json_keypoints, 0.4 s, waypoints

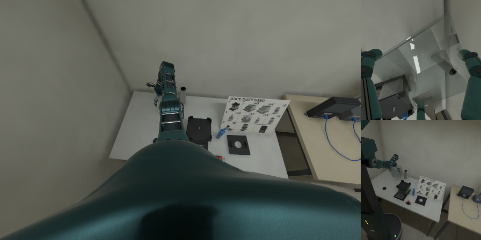R 651 8 261, 24 -13 -96, 52 -82 24, 148, tips 0 -93 146, 78 45 147, -81 47 145. Base. Camera 96 -9 929, 47 -7 -88, -15 -99 0
{"arm": {"points": [623.0, 23.7, 376.8, 607.5, 76.1, 241.0, 695.2, -61.1, 281.7], "thumb": [0.0, -92.9, 146.1], "index": [78.0, 45.0, 147.2], "middle": [-81.3, 46.9, 145.2]}, "base": [0.0, 0.0, 0.000]}

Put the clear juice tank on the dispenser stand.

{"arm": {"points": [647.4, -4.6, 428.4, 630.8, 6.5, 283.3, 761.2, -66.3, 359.8], "thumb": [-1.0, -61.9, 154.1], "index": [40.0, 22.0, 155.2], "middle": [-38.3, 17.9, 155.2]}, "base": [0.0, 0.0, -0.001]}
